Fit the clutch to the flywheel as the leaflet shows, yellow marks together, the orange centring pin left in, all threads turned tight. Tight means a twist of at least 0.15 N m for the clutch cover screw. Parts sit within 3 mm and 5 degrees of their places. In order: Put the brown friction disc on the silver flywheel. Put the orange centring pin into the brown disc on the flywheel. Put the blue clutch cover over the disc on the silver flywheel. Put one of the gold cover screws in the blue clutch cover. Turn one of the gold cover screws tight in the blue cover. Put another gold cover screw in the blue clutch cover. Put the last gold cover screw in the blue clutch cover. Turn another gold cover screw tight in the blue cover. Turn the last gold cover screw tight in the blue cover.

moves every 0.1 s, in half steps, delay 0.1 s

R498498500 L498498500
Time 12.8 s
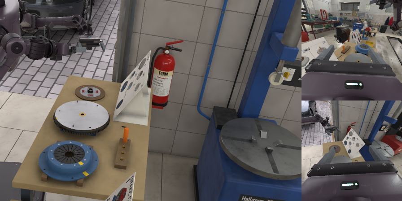C530 R441653595547529583588474460110e366691517 L452696694534507406406502466110e350696758

R498494500 L498492500
R496480499e502480500 L496480501e502482500
R496462499e500464500 L496464499e502464500
R496454499e500454498 L496454499e502456500
R496454501e502454498 L496454499e504458501
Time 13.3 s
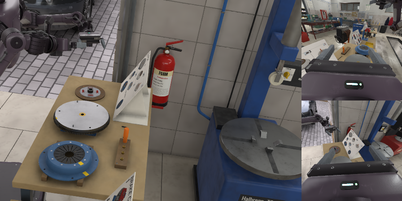C530 R441647595547529583588474460110e366686516 L452690694534507406406502466110e350692758

R498462500e500460500 L498462500e504460499
R500476500e496472503 L498476500e504468499
hold
L498498500
hold
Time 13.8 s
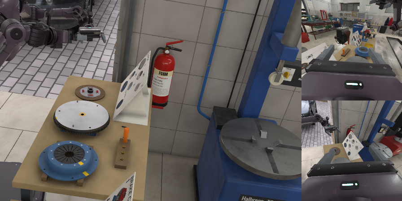C530 R442641595547529583588475460110e366678517 L452684694534507406406502466110e350683758

hold
R496498499
B501497501
B503489504
B507476508
B512464512
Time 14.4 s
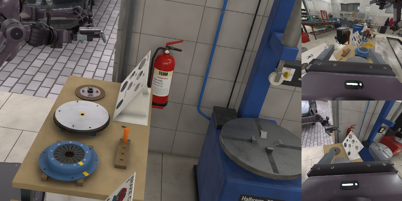C530 R442640595546529584588474460110e367678515 L452683694534507406406502466110e351683756

B515454515
B517448516
B517446517
B516448517
B515453516
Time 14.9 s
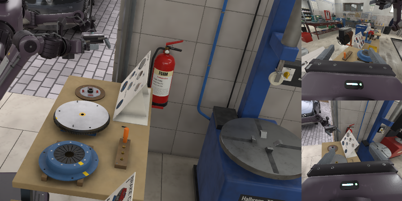C530 R457641575542529586590475465110e386678493 L461683674539508408408502461110e356683733

B512462513
B509473509
L494500506 B505486504
hold
hold
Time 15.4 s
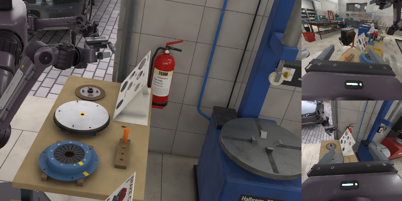C530 R468641562538529588592475469110e400678477 L468683662543508410410502457110e359683716

hold
hold
hold
hold
hold
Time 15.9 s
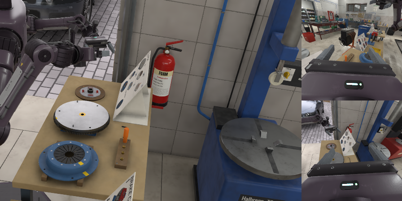C530 R467640564538529588592474469110e400678478 L467683663543507410410502457110e359683716

hold
hold
hold
E508499
E529496
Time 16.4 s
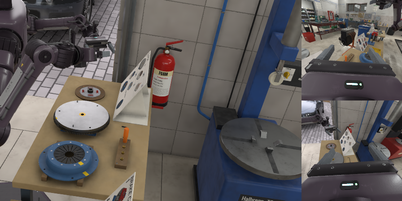C530 R467640564538529588592474469110e400678478 L467683663543507410410502457110e360683716

E554492
E567490
E559491
hold
hold
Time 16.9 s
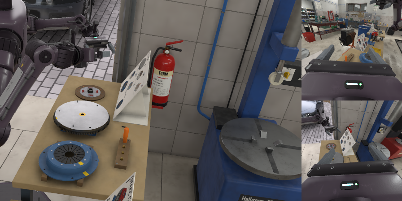C530 R467640564538529588592475469110e400678478 L467683663543507410410502457110e360683716

hold
hold
hold
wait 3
Re513506507
Re520512511
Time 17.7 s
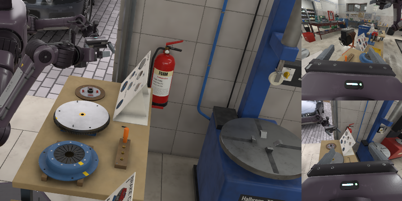C530 R467640564538529588592475469110e400678478 L467683663543507410410502457110e360683716

R498500500500500500460e522512511 L498500500500500500460
R501510504500502502460e514510510 L497506505501498504460
R506524510497502505460 L492516515505498512460
R512552519491504512460 L487536528511494523500
R519582531488508518460 L483558543516488535500
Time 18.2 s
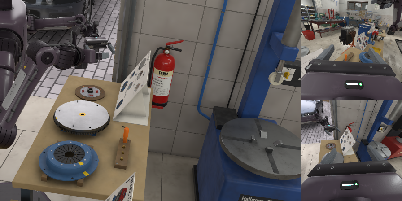C530 R468643565538531587592476469092e404681480 L467685664544511411410499456110e359682717

R526600539485512521473 L481572555519484542460
R529608542485512521500 L477576560520480544460
R527606542485512521500 L477574560519478542473
R526602537485514519500 L480570559520476538500
R525594533486514517500 L481564553519476533500e491486504
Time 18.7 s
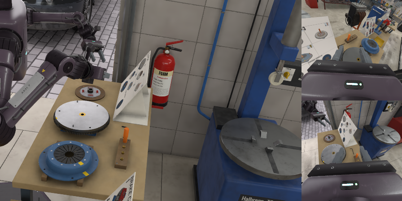C530 R476670576538550578592490462050e404674477 L462705679547543423424476440046e354673721

R522584528486514515500e546464499 L482556547516476528500
R519574523488514514500e551526529 L483552543514476526500
R520578527488512514500e555560546 L483552545516474527500
R525594535486514515500e557568561 L479562555518468527500
R529604540484518517500 L477570562520462527500
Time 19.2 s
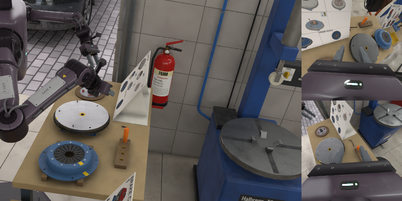C530 R482695584538565566588498452050e416672480 L458721694548567443449469420046e351669722

R529606542484520517500 L476572566521460526500
R527608540484520517500 L476574566521458524500
R528608538482520514500 L477574562522456520500
R532606537482522514500 L479574553522454518500
R540604532483522512500 L484580539523452514500
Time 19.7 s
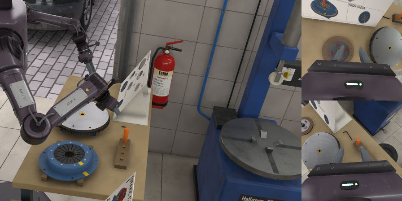C530 R491725596536580548577503437050e429688500 L452742712545586477491479403046e348669721

R546598523485522511500 L491580527522454510500
R548582514487520509500 L495574513521460505500
R542560506490516508500 L497556503518468502500
R525534500493510504500 L496532499510480500500
R511514497e502506519 L499512498504492499500
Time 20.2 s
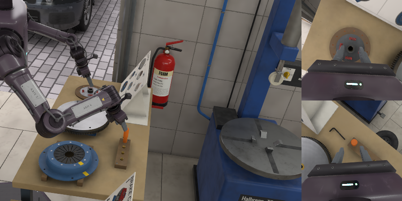C530 R503750602534589530564501424050e437694518 L450763720540591512531498405046e348680716

hold
L499498498
hold
hold
hold
hold
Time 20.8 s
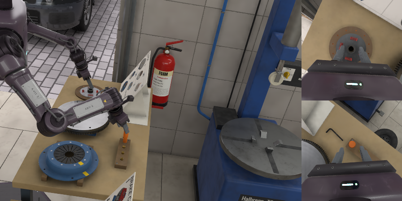C530 R505752602534590528563500422050e437695520 L450765720540591515535500406046e348681715

hold
R497496495 L497496495
hold
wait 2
R504508501 L498510500e502516492
R509516504 L498522500
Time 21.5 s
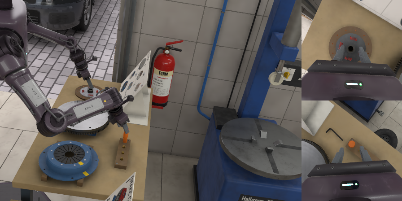C530 R505751602534590528563500422050e437695520 L450765719540591515534500406046e348681715

R514524510 L498530500
R516528512 L498530500
R513524507 L499524498
R509514504 L499512498
R504506501 L497504497
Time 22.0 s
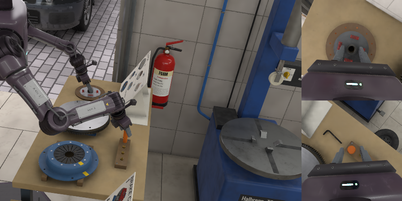C530 R509758605534590528563500422050e438695523 L450772720540591514534500406046e349685713

R499502498
L499498498
R499498498500500500462 L499498498500498500476
hold
hold
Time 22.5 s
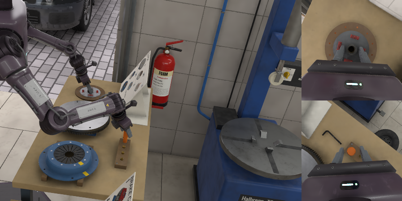C530 R509759605534590528563500422050e439695524 L450773720540591515535500406046e349686713

hold
hold
hold
hold
hold
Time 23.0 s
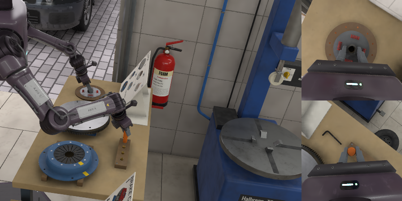C530 R509759605534590528563500422023e439695524 L450773720539591515535500406033e349686713

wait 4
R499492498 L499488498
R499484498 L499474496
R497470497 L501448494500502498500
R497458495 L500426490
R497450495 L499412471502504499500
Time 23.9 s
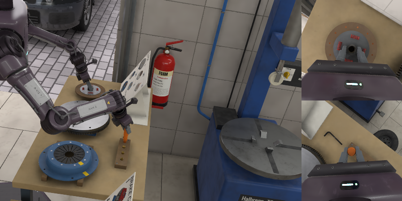C530 R509755605534590528563500422023e439695524 L450767719539591514534500406033e348684714

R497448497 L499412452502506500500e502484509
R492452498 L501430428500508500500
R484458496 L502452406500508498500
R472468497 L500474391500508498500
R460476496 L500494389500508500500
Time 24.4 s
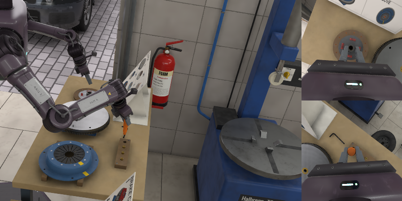C530 R507742605534590528563500422023e441692524 L450749700541591512528500404022e349680716

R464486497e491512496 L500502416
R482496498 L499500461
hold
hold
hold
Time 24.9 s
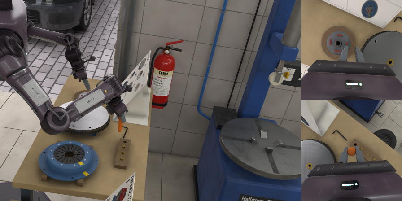C530 R501740605534590528563500422023e439694522 L450749686541591511526500403022e353688712

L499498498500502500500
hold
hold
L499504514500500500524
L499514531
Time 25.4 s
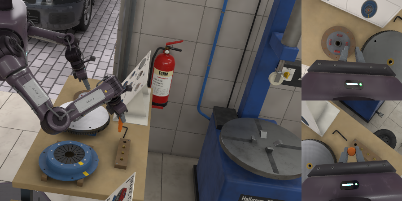C530 R501740605534590528563500422023e439694522 L450750686541591511525500403022e353687712

L499526553500498500500
L500538568500496500500
L500546560
L498550541500498500500
L497536520
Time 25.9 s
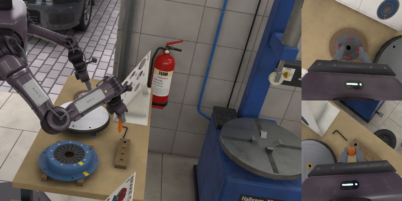C530 R501740605534590528563500422023e439694522 L451760702540591511527500404046e350683715

L499520504
hold
hold
L499498498
hold
hold
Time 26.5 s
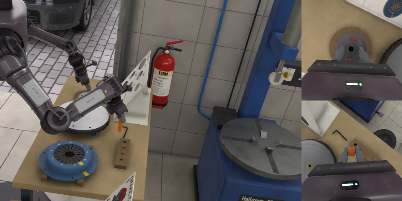C530 R501740605534590528563500422023e439694522 L451764703540591511527500404046e350684714

hold
L499510498
L499522498500498500500
L499530498
L498534500
L498526500
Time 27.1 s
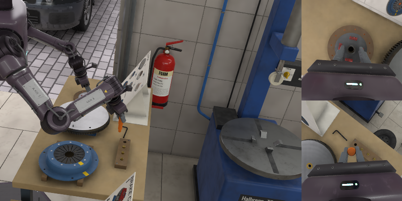C530 R501740605534590528563500422023e439694522 L451769703539591512528500404046e350686713

L497514497
hold
hold
hold
L498498500500500500476
hold
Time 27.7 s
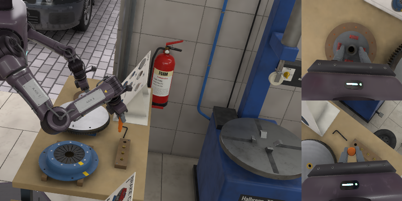C530 R501740605534590528563500422023e439694522 L451773703540591512528500404046e350688712

hold
L499498498
hold
hold
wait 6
R490496498 L499488498
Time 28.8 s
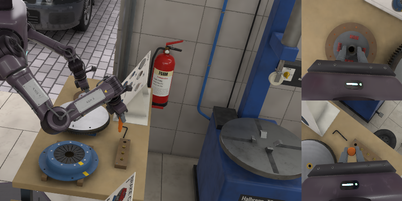C530 R501740605534590528563500422023e439694522 L451773703540591512528500404033e350688712

R480494497 L499476498e498500500
R466490494 L500448498
R454488493e497498485 L499426494500502498500
R449486492e503488480 L499408485500506498500
R448486494e507484481 L499408471500508498500
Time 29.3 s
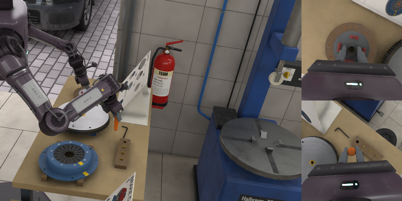C530 R495739604534590528563500422023e438694520 L451765703539591511527500404033e349685713

R448488494e509482481 L501428447502508499500
R448488496e510480484 L501454420502508499500
R450488496e512478486 L502474398500508498500
R456490494e513480489 L501484387498508500500
R468492494e512484493 L500492383498508500500
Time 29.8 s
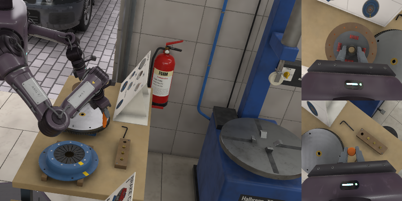C530 R481735604534590528563500422023e440689514 L451750686540591509520501402033e353687713

R483494496e509486498 L499494385500510498500
R492498498e504492499 L499496385500510498500
L499498387498508500500
L497506392498508500500
L498512405499508498500e526528461
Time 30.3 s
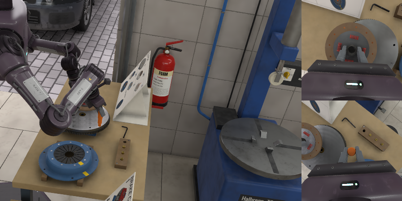C530 R477734603534590528563500422023e441686513 L450750655541591505512500401033e364702699

L498518434e518510484
L497518462500504500500e516496504
L495510486e508492510
L496502499e504496509
Le501500504
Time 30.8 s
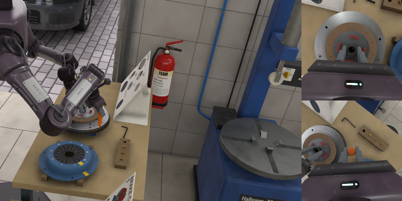C530 R477734603534590528563500422023e441686513 L451755638541591503507500400033e369704695

hold
hold
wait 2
R496498501 L496496501
L496498501
hold
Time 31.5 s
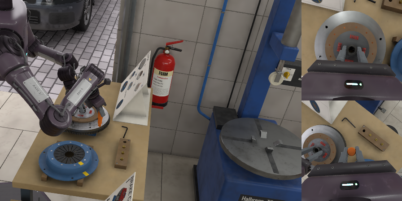C530 R477734603534590528563500422023e441686513 L450756639541591503507500400033e369704696

hold
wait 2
L498496500
L498500500
L498504500
L496506499500500498500
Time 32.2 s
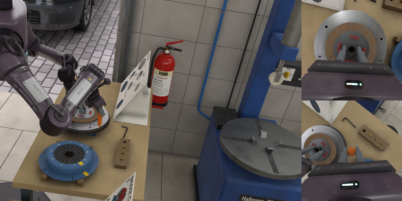C530 R476734604534590528563500422023e441686513 L450757639541591503508500400033e370703697

L498504501e499496506
Le482510488
L497496497e467520476
Le462522470
Le462522470
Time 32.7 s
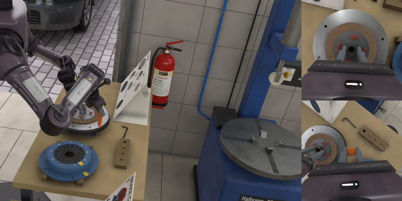C530 R476734604534590528563500422023e441686513 L451758639541591503508500400033e366704696

Le464520469
Le466516471
L498502500500500500515e477510478
Le491506487
hold
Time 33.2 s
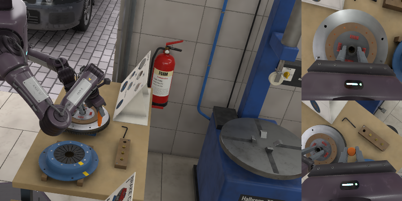C530 R476734603534590528563500422023e441686513 L451758639541591503507500400033e357708690

hold
hold
hold
L496498499
L496496499
L498488501500498500500
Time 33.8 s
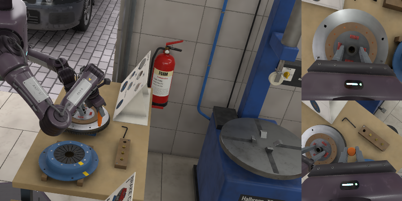C530 R476734604534590528563500422023e441686513 L450758639541591503507500400048e357708690

L500476502
L499462506498494500500
L494450517496484499500
L493446529494476501500
L493446537492470500500
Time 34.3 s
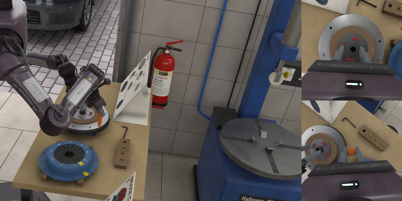C530 R476734604534590528563500422023e441686513 L450750641541591504514498401048e351712680

L491454545490464498500
L489464553490462498500
L487474561492464498500
L486482565492466498500
R495498505 L486486569490464498500
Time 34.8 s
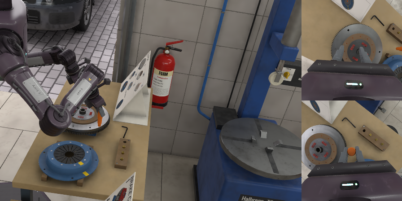C530 R476734603534590528563500422023e441686513 L448739655540591509545489411048e343715658

R489498512e510494511 L486488569490464498500
R479498526e520488521 L484488566493464496500
R466498545e532482539 L485488569493464496500
R454500561e540476555 L485488570493464496500
R450500570e545466570 L486488569493464494500
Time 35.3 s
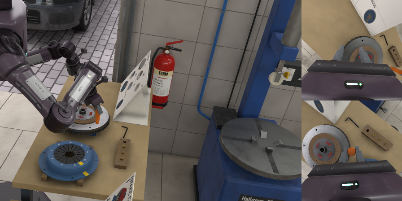C530 R472735609534590528563500422023e446684518 L444736674538591514572481433048e343715644

R460500554e535470560 L487490552495474495500e513502491
R480498524e516484528 L494494523497488497500e498502508
Le488502524
L497498495502500500500
R496498501 L496498499502498500540e488500526
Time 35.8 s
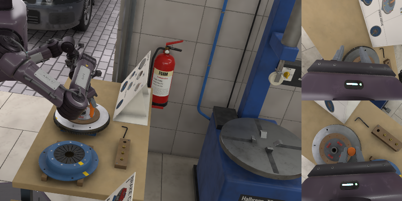C530 R465735621534590528563500422023e453679529 L443735685538591517582475449048e345715641

R477498527e514482534 L493494527499486498540e502500511
R455500557e528460573 L489492553493474494540e523504489
R448500572e529448591 L486492556493472494540e530506485
R450500570e521446593 L487494546495476497540e526504494
R461502552e511454575 L491494529497484497533e516502504
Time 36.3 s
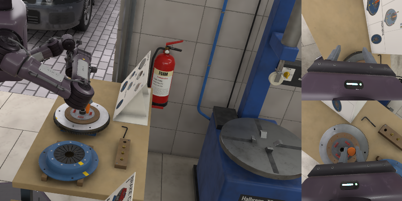C530 R457735631534590528563500422023e458671543 L441733693537591520589472463077e347715640

R471504534e503466554 L495496511
R482512514e503474530 L498496500
R493522502e503480511
R499530498e502494500
R499532498
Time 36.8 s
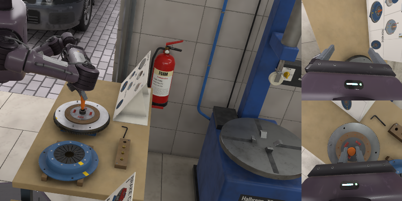C530 R451739640534590528563500422023e460662556 L440733697537591521591470470110e349716640

R499532498
R499528498
R498526500
R498520500
R496514501
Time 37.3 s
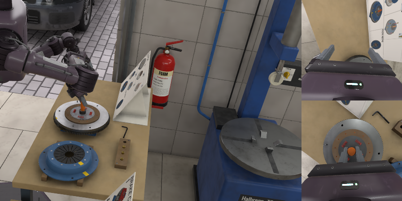C530 R451747640534590527563500422023e459665556 L440733697537591521591470470110e349716640

R498508501
R498504501
hold
hold
hold
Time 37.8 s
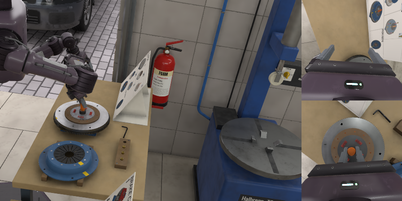C530 R451749640534590527563499422023e458666556 L440733697537591521591470470110e349716640

hold
R498504501502500500532
hold
hold
hold
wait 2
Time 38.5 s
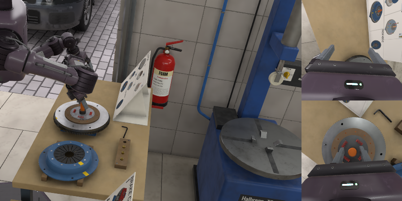C530 R451750641534590528563500422055e458666556 L440733697537591521591470470110e349716640

hold
hold
R497496495
R492488492
R485476484 L502498490498498500500
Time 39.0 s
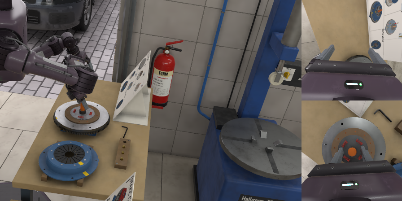C530 R451750640534590528563500422055e458666555 L440733697537591521591470470110e349716640

R477464474500502502500 L510494474492494498500
R483462459501506506540 L524490450484490496500
R498472440503510513540 L541484424477486494500
R514484425504516519540 L553482402470482495500
R529490414502520525540 L557480390466480494500
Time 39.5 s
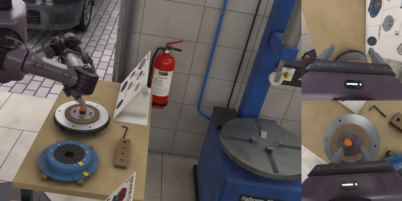C530 R447742631531591528559504420057e460664547 L445731687538592513592465481110e351716640

R534496410502522527538 L554480388464480495500
R534496410501522529500 L548482386464480495500e532500493
R534496411499522529500 L532488386467478498500e514500503
R534496411500524527500 L509496385472478504500
R534498411498524526500 L494502381476478506500
